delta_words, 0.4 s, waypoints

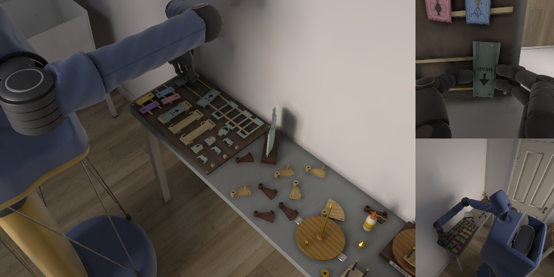R -165 1211 1447, 2 100 0, -55 1 83, 38, tips 0 -31 158, 15 29 160, -15 29 160. Base. Camera 2033, -4 75 66, 100 5 0

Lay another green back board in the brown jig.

R up 23 near 48 ccw 1 close 15t500504499i500498499m500498500 B500500500
